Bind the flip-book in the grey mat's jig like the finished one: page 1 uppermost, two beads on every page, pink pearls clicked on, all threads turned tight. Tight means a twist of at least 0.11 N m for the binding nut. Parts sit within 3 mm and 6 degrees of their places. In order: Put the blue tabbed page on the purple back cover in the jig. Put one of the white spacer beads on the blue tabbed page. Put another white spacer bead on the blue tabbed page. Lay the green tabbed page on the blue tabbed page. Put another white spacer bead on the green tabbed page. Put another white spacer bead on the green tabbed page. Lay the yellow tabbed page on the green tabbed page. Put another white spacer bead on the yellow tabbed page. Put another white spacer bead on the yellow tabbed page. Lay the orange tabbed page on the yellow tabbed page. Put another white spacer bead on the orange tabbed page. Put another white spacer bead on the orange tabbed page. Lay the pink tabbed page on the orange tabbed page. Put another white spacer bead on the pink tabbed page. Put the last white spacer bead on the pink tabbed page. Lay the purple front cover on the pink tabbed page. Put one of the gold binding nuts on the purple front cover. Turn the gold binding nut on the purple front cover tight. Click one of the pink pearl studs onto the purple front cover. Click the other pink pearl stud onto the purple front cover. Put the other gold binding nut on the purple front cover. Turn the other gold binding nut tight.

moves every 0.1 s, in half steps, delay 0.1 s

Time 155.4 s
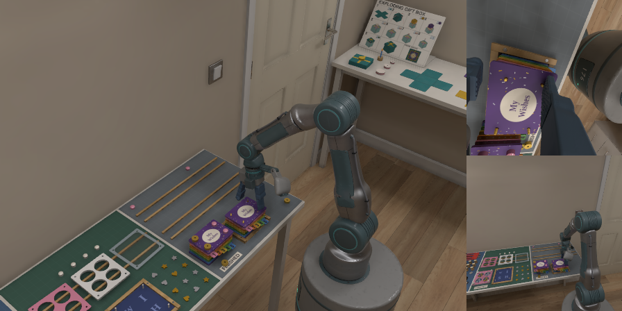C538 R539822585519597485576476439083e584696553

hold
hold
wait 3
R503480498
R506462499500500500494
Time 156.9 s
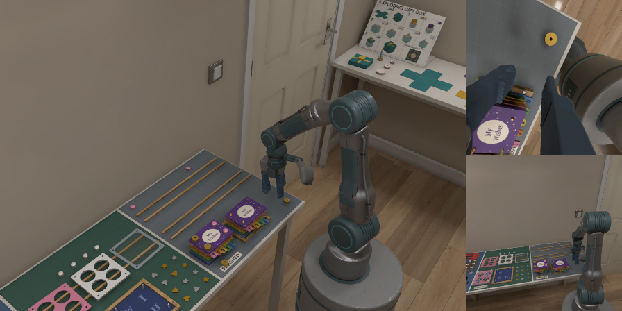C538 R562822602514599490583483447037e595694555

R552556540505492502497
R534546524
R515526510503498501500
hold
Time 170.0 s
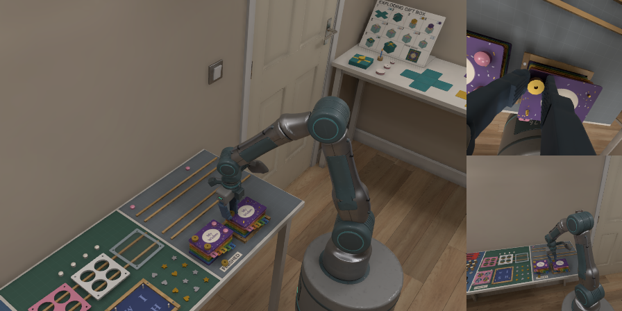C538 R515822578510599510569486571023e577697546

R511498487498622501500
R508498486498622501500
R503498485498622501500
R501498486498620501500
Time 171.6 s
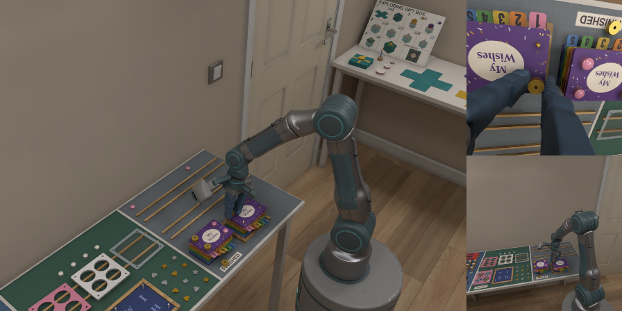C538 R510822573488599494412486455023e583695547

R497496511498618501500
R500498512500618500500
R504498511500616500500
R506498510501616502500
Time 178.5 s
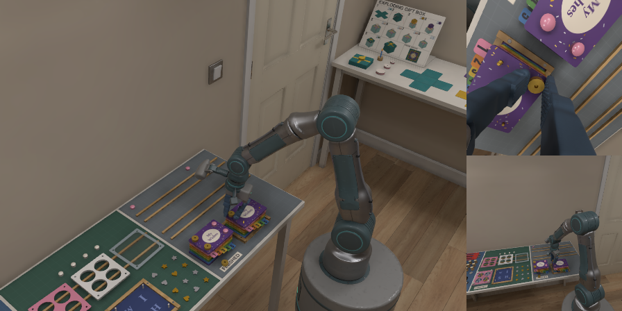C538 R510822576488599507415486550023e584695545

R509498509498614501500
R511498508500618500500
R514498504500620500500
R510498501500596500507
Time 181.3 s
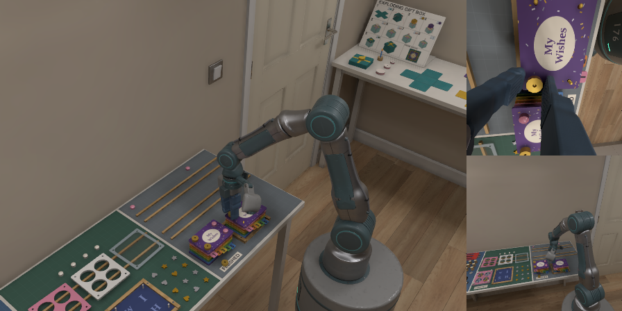C538 R516822573510599491575486435030e577697549

R510498513502380499500
R503498514501380497500
R500498516502382499500
R497498515502382499500
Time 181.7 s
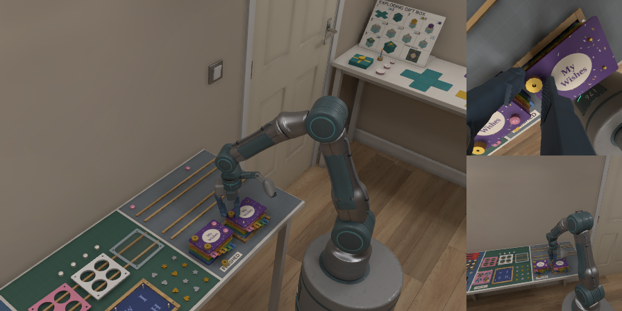C538 R516822576514599502598486514030e576697548

R496498514502382499500
R492498511502392499500
R491498505502422499500
R495500498503454501491
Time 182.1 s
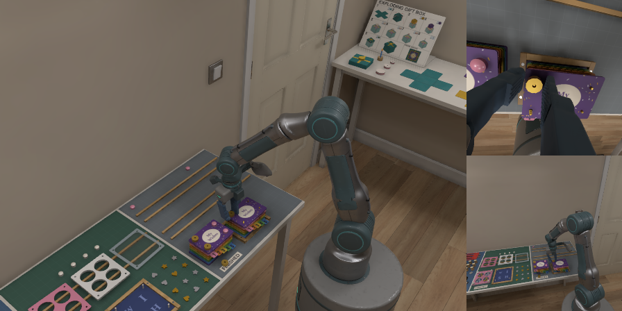C538 R515822578510599510563486576030e577697546

R496500497501480502500
R501498497
hold
hold
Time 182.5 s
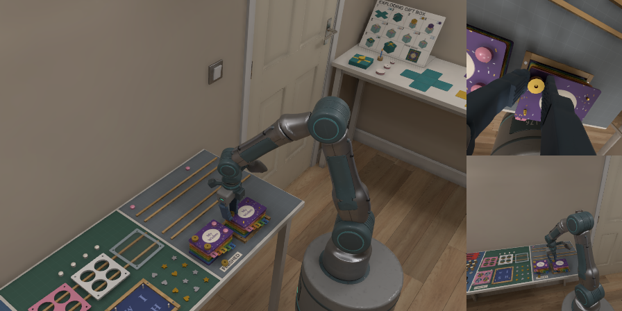C538 R514822578508599512556486582023e578697546

hold
R504496495500550500497
R509496491498598501500
R509496488498622501500
R508498486498624501500
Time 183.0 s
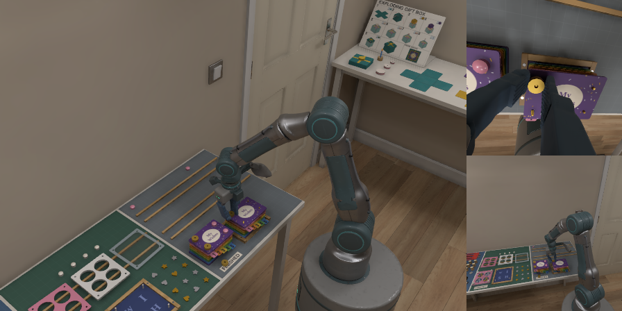C538 R515822577512599507585486550023e576697547

R504498486500622500500
R501498486500622500500
R498496485498622501500
R495496487498622501500
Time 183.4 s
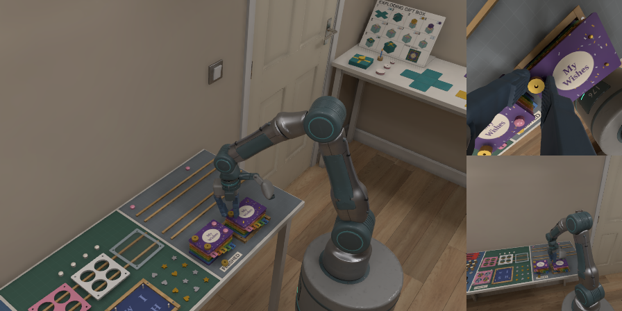C538 R515822573513599494589486456023e576698549

R494498490499622503500
R491498491499622503500
R491496491499622503500
R488496495498622501500
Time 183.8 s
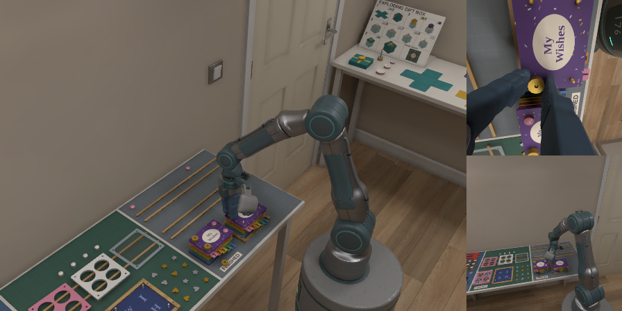C538 R514822572505599488534487407023e578697549

R488496500498622501500
R489496501499622503500
R490496503499622503500
R491498505499622503500
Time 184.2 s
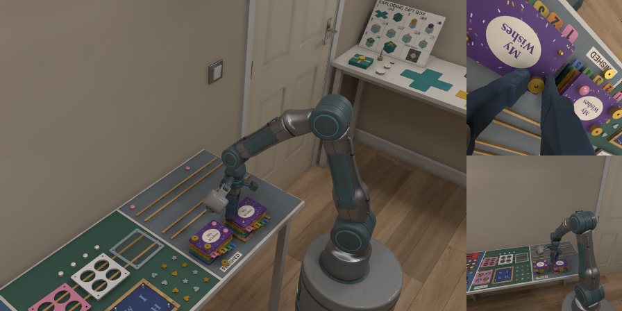C538 R511822572493599488450487415023e581696548

R491498509499622503500
R494496510501622502500
R497496511501618502500
R500496512499614503500
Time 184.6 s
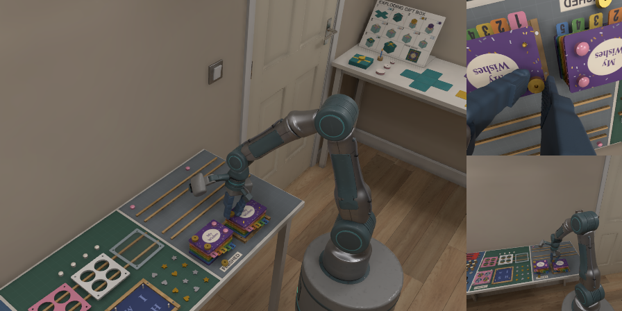C538 R509822574487599498402487483023e583695546

R504498511499612503500
R506498510500612500500
R508498510500612500500
R509498509500614500500
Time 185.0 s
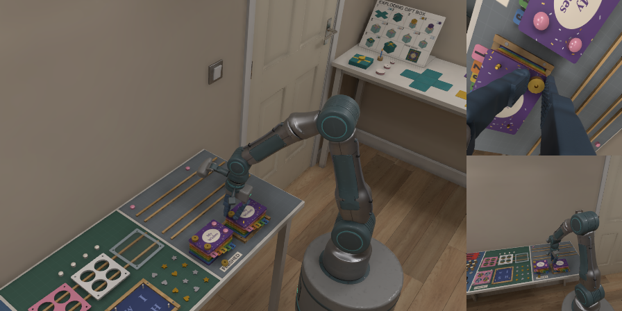C538 R510822577489599508420486559023e583695545

R512498505501618502500
R514498504500622500500
R513498502500596500507
R507498501500550500500
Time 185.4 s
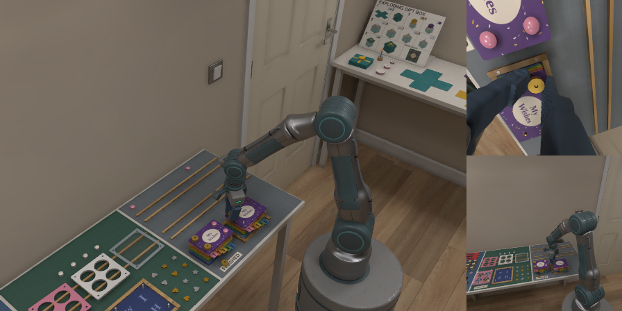C538 R512822578499599514490486598023e580696545

hold
hold
R497496499500472500500
R491496500500426500500
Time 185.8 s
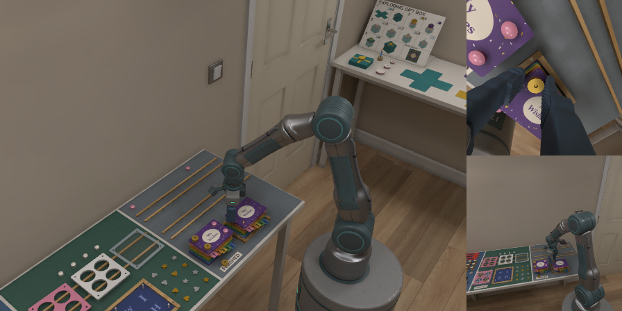C538 R512822578500599514500486599030e580696545

R487496498500390500500
R488496495502380499500
R490496490502380499500
R492498486500384500500
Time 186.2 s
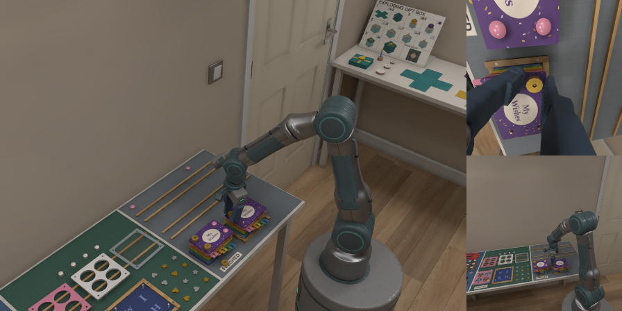C538 R509822577490599510425486565030e583695545

R495498487500386500500
R498498485500386500500
R500498484500386500500
R505498484500384500500
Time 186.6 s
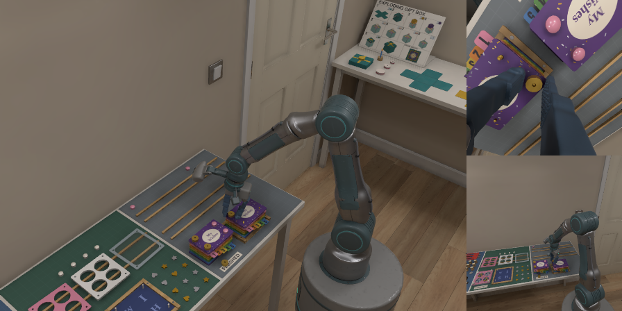C538 R509822574487599501401487500030e583695546

R507498484500382500500
R513498486500378500500
R514498488499376498500
R517498490499374498500
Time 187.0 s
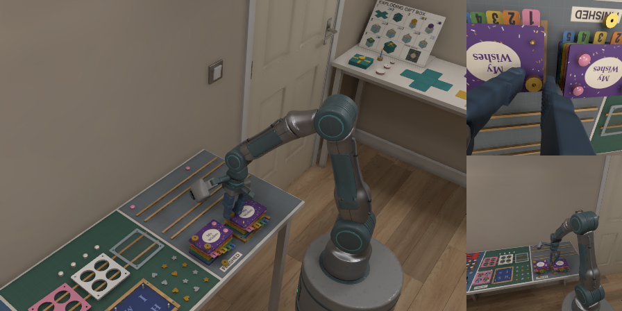C538 R510822572491599490434487426030e581696548

R518498495499374498500
R520498498502376499500
R517498502502376499500
R516498505501376497500
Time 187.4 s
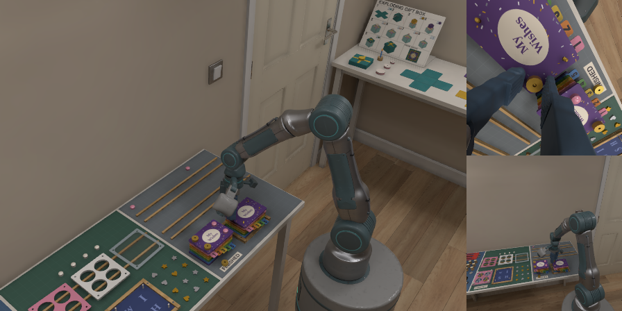C538 R513822571502599487517487402030e578697549

R517498509501374497500
R514498513501374497500
R511498515502376499500
R506498515502376499500
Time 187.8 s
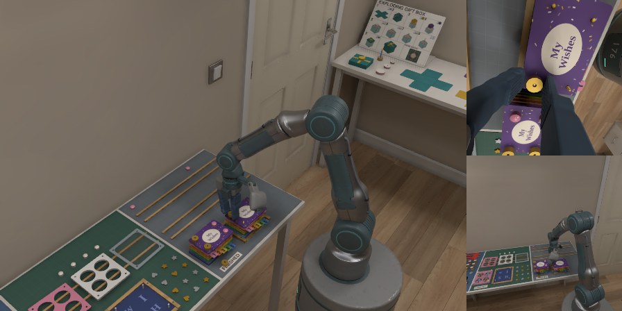C538 R516822574512599495592487462030e576697548

R503498514502380499500
R499500510501406497500
R494500506502440499491
R495500503502472499500
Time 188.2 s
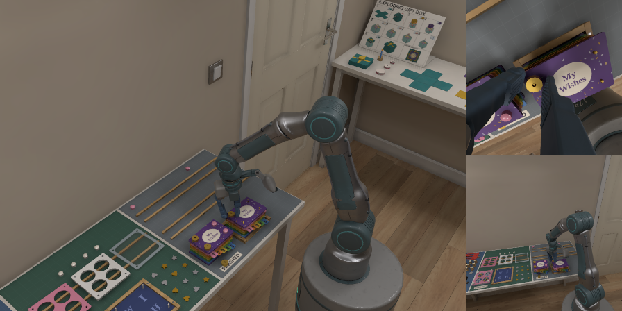C538 R516822576514599503596486525030e576697547

hold
R502498499500500500500
hold
hold
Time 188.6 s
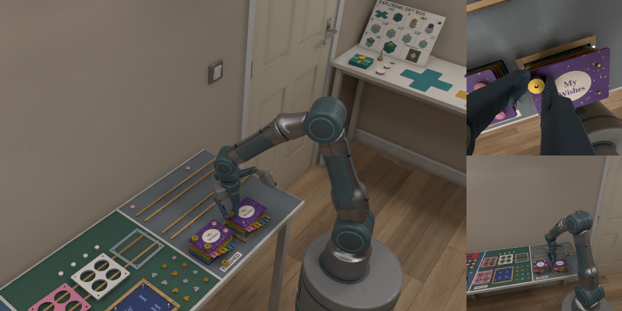C538 R516822576514599505594486532022e576697547

R503498494501548502500
R503498489499598503500
R502498487498622501500
R499498487498622501500
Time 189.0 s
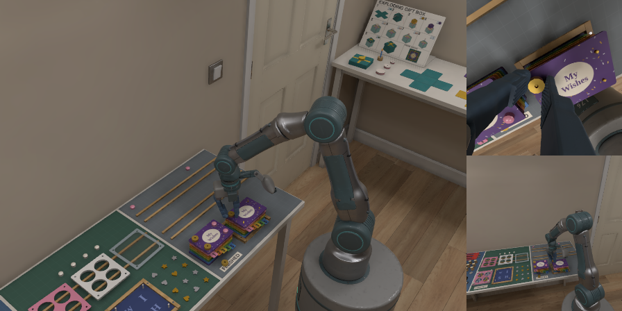C538 R516822575513599499598487489022e575698548

R497498486498622501500
R493498488498622501500
R492498490498622501500
R490498494498622501500
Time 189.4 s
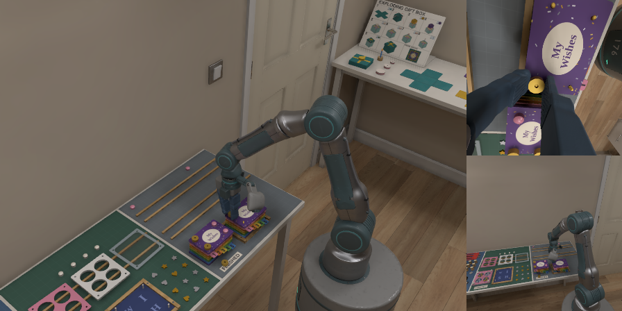C538 R514822572508599489555486418022e577697549

R489498497498622501500
R487498498499622503493
R490498499499614503500
R492500502499606503500
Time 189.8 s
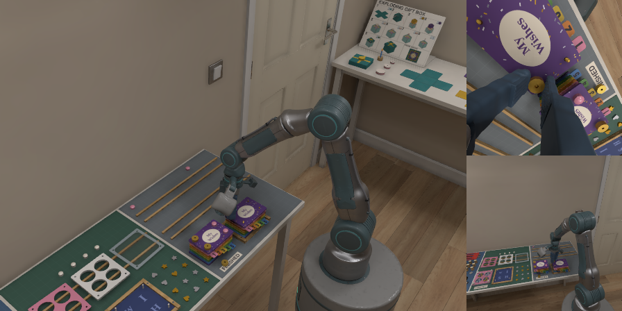C538 R512822572496599487472486405022e580696549

R491500505498602501500
R492500507500602500500
R495500507500602500500
R496500509501602502500
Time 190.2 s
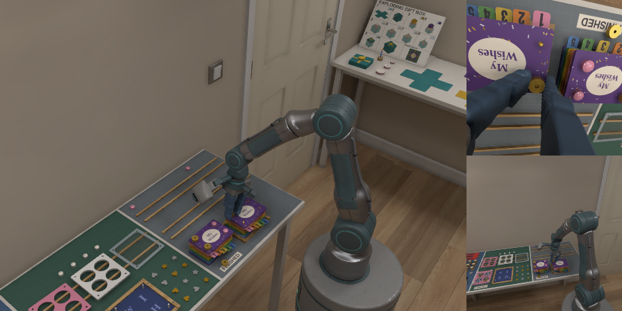C538 R510822573488599493415486448021e583695547

R499500510500602500500
R499500510500602500500
R501500511501602502500
R503498510501596502500
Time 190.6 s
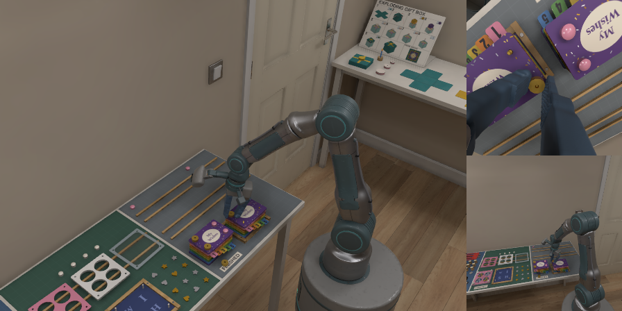C538 R509822575487599503402487518021e583695546

R503498505499564503500
hold
hold
hold
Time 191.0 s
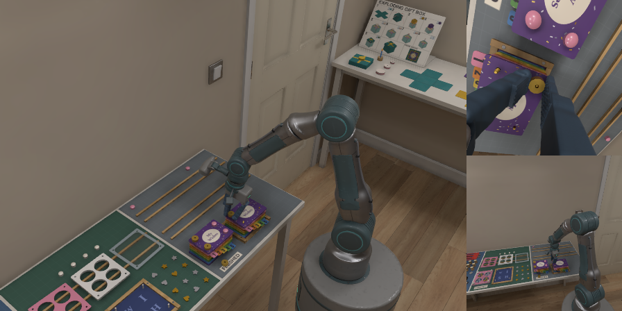C538 R510822576488599507415486552021e583695545

R500498500500500500510
R500496500500500500509
hold
hold
hold
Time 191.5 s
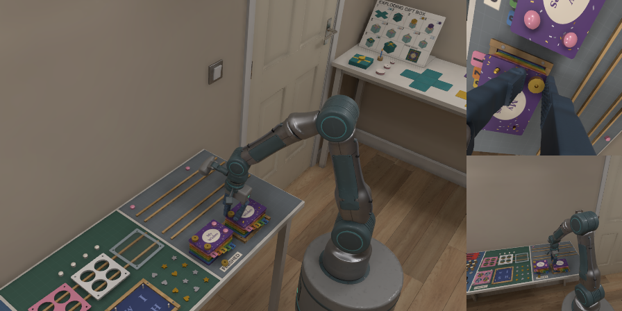C538 R510822576488599507415486552030e583695545

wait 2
R500482500
R496466505
R486458524503494501500
R474464549505486502500
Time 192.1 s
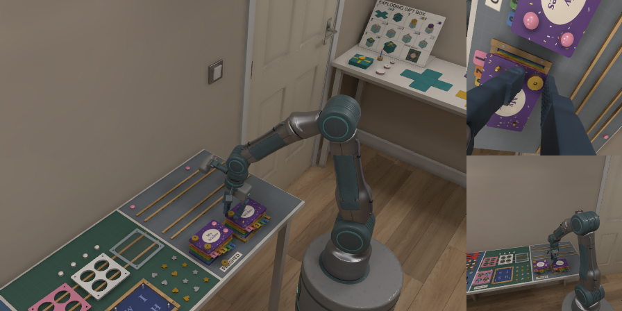C538 R509818577488599507415486551030e585694545

R462478576507474505500
R451490594511464508500
R447500603512456509500
R446508604515452510500
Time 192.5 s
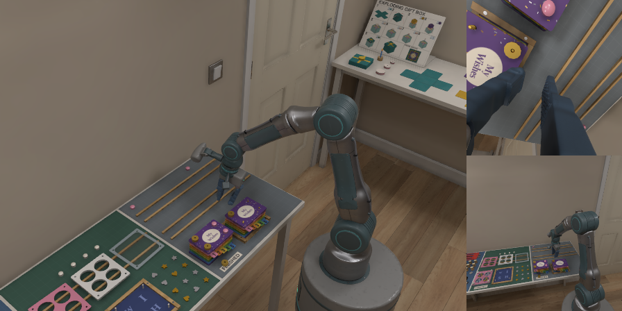C538 R500814593482598510407480532030e579697552

R447512603516448512500
R446514601516446512500
R446516601516446512500
R445520599518444511500
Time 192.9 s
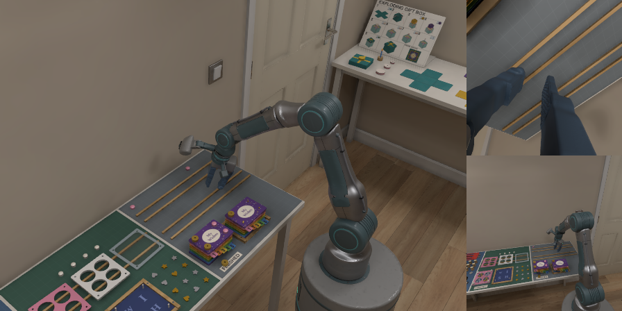C538 R489818615472595510404472494030e570703564

R445522599518444513500
R444522597517446514497
R446524596516450512497
R445528595515452510500
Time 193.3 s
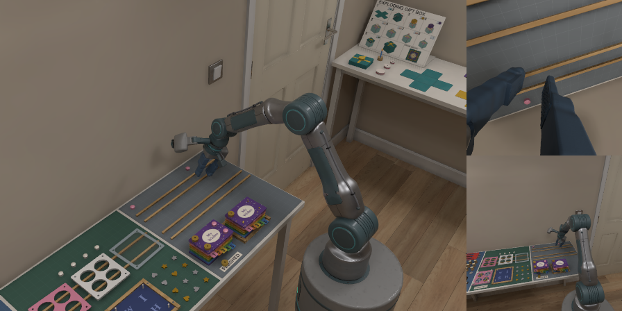C538 R477823635461592507417468455027e562714578

R445530590512458509500
R447532582509464509500
R457528563508476507500
R468524541505488504500
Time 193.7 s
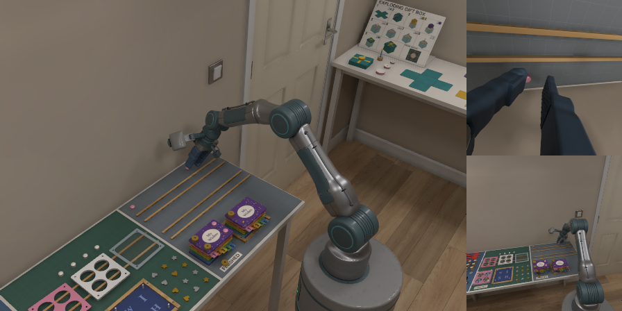C538 R466830654454589501436468431027e554730592

R483512519
hold
R500496500
hold
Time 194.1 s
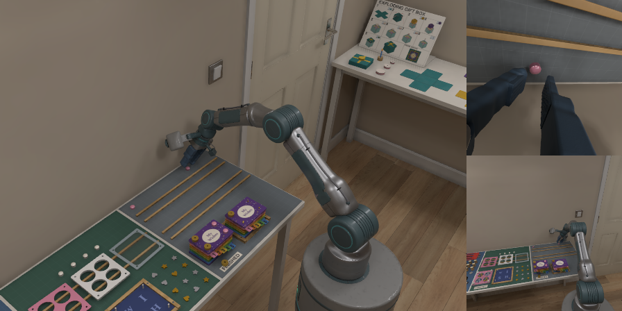C538 R463832658453588501438468429027e553734595

hold
R503506496500500500497
R503512498500500500495
R503518498
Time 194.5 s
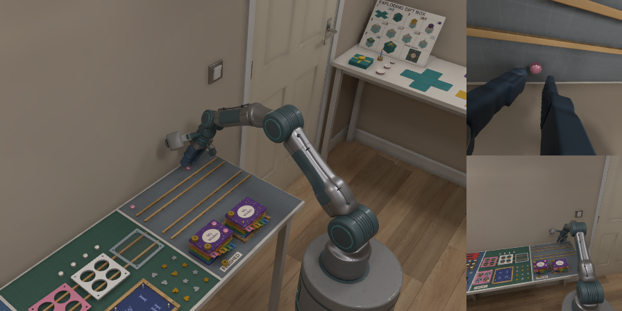C538 R463833658453588501438468429026e553734595

R503518498
R503516498
R504510500
hold
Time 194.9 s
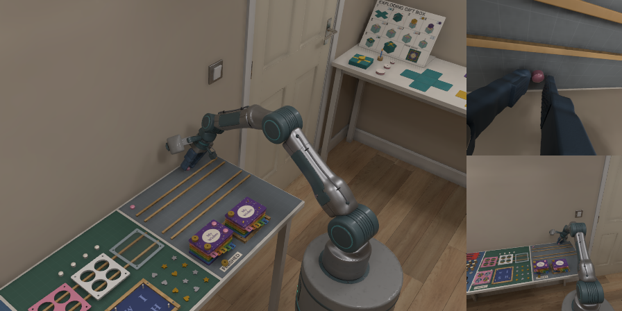C538 R463837658453588501438468429021e552736596

hold
hold
R501504497500498500493
hold
hold
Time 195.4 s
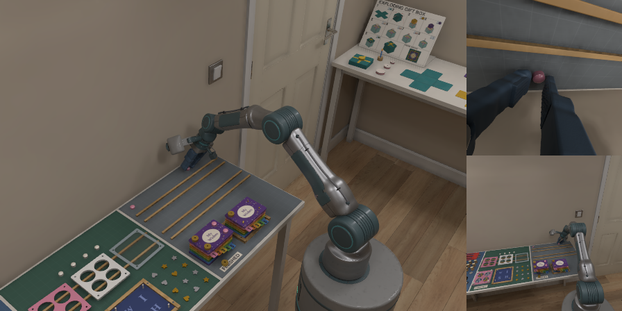C538 R463837658454589501438469428020e552736596

hold
hold
hold
R501488497
R504472495
